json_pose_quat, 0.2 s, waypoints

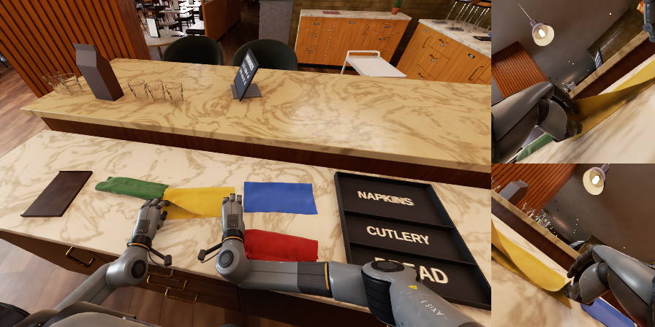R 490 146 33, 70 16 -70, 68 14 72, 14, tips 17 31 123, 25 62 125, 6 62 125, -14 62 121. L 435 376 26, 74 16 -66, -65 -12 -75, 14, tips 17 -31 123, 25 -62 125, 6 -62 124, -14 -62 121. Base. Head 12 46. Camera 129 16 644, 68 14 -72, 20 -98 0
{"right": {"position": [0.490, 0.146, 0.033], "rotation": [0.239, 0.578, 0.718, 0.305], "gripper": 0.014, "thumb": [0.017, 0.031, 0.123], "index": [0.025, 0.062, 0.125], "middle": [0.006, 0.062, 0.125], "ring": [-0.014, 0.062, 0.121]}, "left": {"position": [0.435, 0.376, 0.026], "rotation": [0.323, -0.704, 0.578, -0.257], "gripper": 0.014, "thumb": [0.017, -0.031, 0.123], "index": [0.025, -0.062, 0.125], "middle": [0.006, -0.062, 0.124], "ring": [-0.014, -0.062, 0.121]}, "base": [0.000, 0.000, 0.000], "head": [0.201, 0.799]}

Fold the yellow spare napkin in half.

{"right": {"position": [0.485, 0.146, 0.033], "gripper": 0.015, "ring": [-0.014, 0.063, 0.121]}, "left": {"position": [0.429, 0.375, 0.025], "gripper": 0.018, "thumb": [0.016, -0.027, 0.125], "ring": [-0.014, -0.063, 0.121]}}
